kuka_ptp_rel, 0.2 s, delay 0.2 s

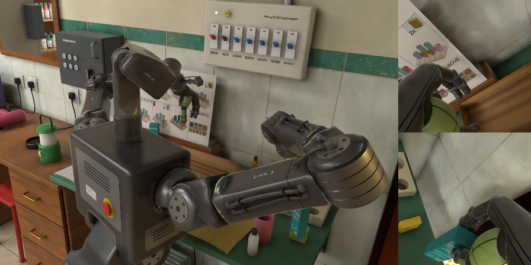R joints -12 123 32 137 87 -82 98, 361 -298 1072, -1 0 -100, 82 -58 -1, 20, tips 16 29 124, 25 64 126, 6 65 125, -10 43 56, -22 41 51. L joints 109 59 -79 120 76 -99 73, 447 250 1110, 0 0 -100, -96 -28 0, 46, tips 15 -16 124, 23 -77 125, 6 -78 125, -10 -40 66, -21 -39 60. Torso joints 387. Base. Camera -384 -651 1559, 65 66 -39, 72 -69 4

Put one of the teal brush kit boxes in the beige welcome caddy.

R: PTP_REL {A1 0.72, A2 -1.99, A3 0.13, A4 -0.01, A5 -0.10, A6 1.83, A7 -6.14}
R: GRIP(5.3)
L: PTP_REL {A1 -1.07, A2 4.21, A3 0.20, A4 -1.41, A5 -1.50, A6 0.63, A7 -3.47}
L: GRIP(46.8)
